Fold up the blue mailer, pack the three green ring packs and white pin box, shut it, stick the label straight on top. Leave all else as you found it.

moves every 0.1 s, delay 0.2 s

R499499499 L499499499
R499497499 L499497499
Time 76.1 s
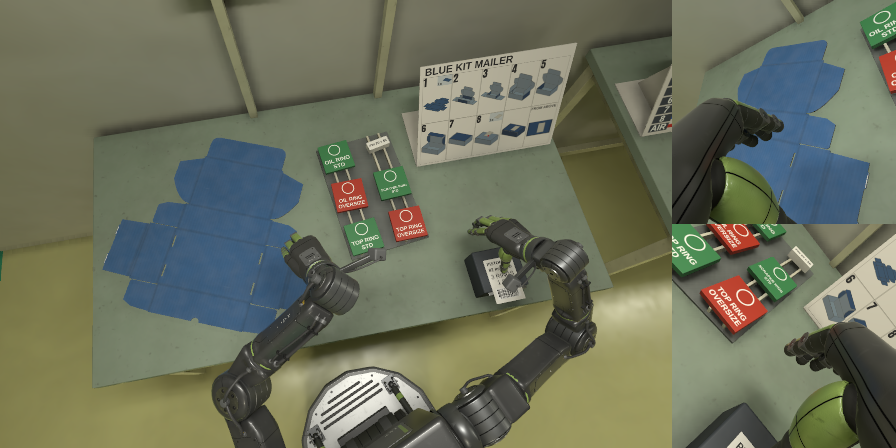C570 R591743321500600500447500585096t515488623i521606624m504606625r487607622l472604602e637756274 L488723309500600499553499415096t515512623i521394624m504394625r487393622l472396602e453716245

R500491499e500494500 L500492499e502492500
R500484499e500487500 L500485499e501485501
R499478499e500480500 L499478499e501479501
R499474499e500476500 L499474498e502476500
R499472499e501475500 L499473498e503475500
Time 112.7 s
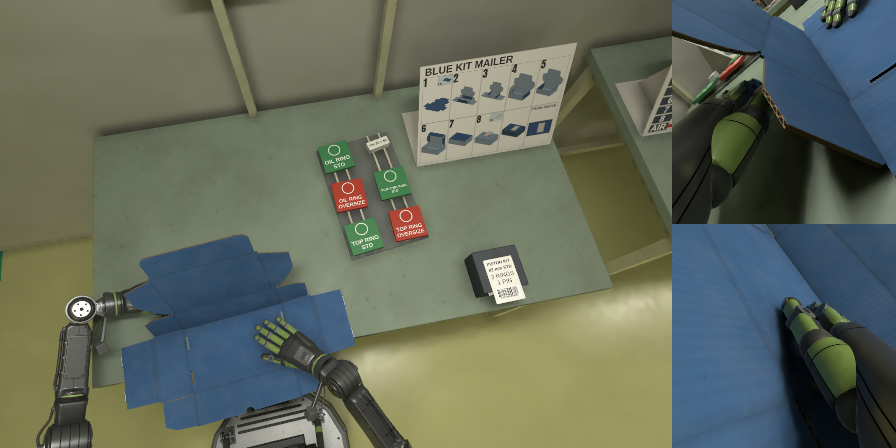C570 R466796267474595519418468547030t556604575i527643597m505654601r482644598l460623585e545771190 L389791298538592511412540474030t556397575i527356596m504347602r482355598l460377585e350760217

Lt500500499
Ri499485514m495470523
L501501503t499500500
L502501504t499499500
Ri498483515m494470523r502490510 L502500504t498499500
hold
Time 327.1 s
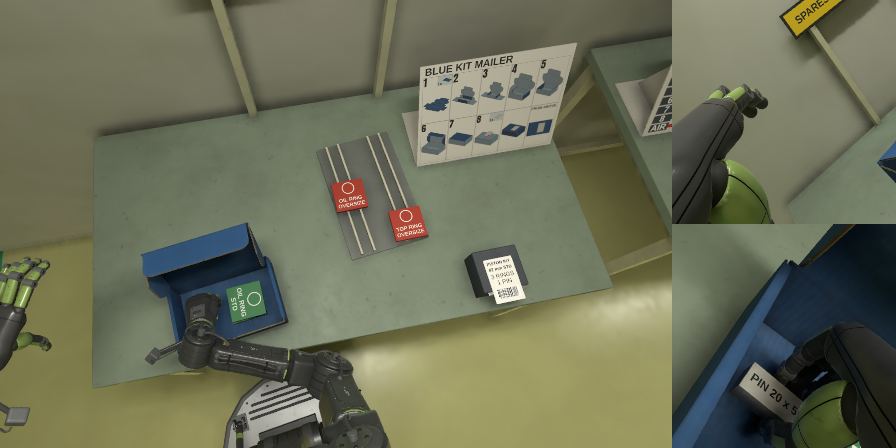C570 R414780290500600500469500595024t516525625i521565626m504563626r488560622l472560609e496748250 L368694284514581557484559421096t515536606i521370607m504369608r488369604l470376584e334712179

Rt500493500i500509500m500511499r500509500
Rt500497500i500505500r500510500l500511500
Rm500501500
R501491500t500502500
R501476499502500501500r500501499
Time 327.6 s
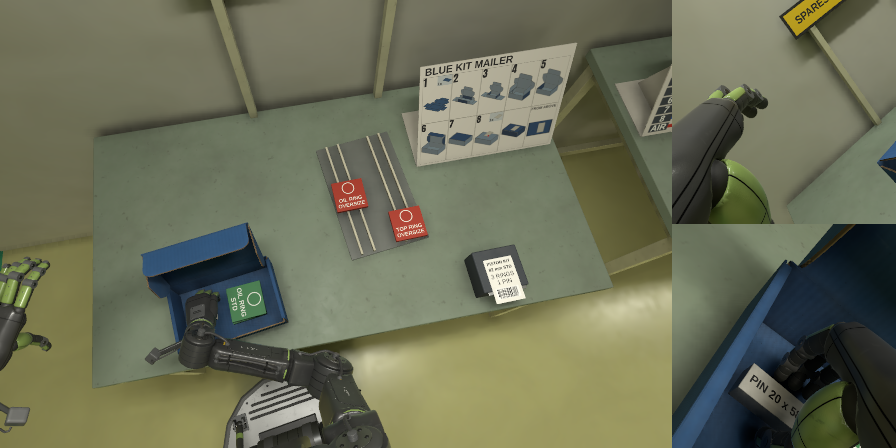C570 R414780290500600500469500595042t515518624i521574625m504575625r487575622l472576609e496748250 L368694284514581557484559421096t515536606i521370607m504369608r488369604l470376584e334712179

R501465498505500502500
R502461496508501502500e497496507
R503462494509501502500
R503463494509500503500
R506460494508499503500
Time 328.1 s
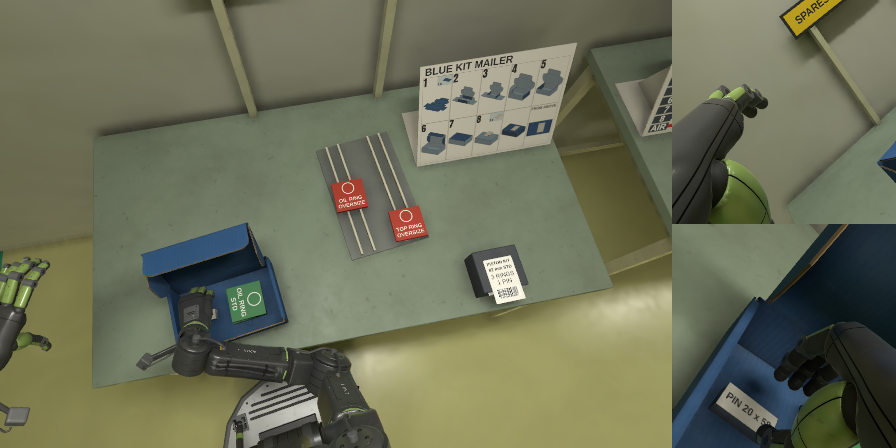C570 R414763289497599511470489595040t516519624i521574625m504575625r487576621l472577609e494747253 L368694284514581557484559421096t515536606i521370607m504369608r488369604l470376584e334712179

R511454495507498503500
R521456501506496503500e509494515
R534464511506493503500e529494519
R542470519507492504500e544495517
R544473521507491505500e550494513
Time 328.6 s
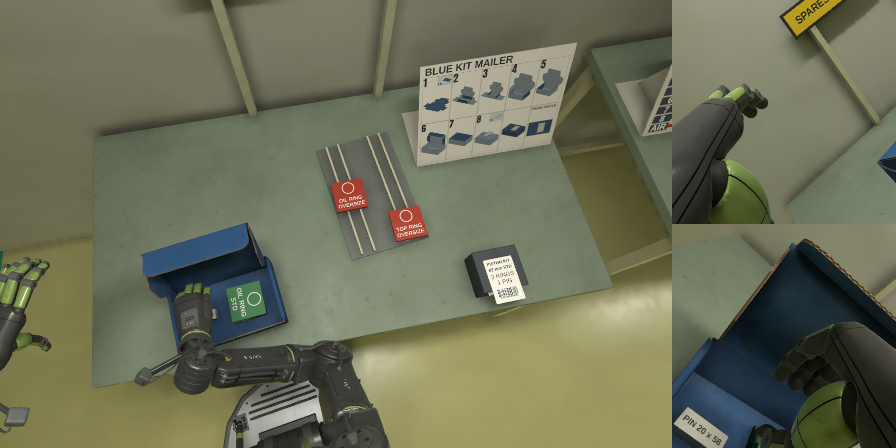C570 R423741290490597524465474590040t516519624i521574625m504575625r487576621l472577609e500745259 L368695284514581557484559421096t515536606i521370607m504369608r488369604l470376584e334712179

R545474520507491504500e554491510
R544474520507491504500
R543474521507491505500
R543474522507491505500
R545473522507491505500
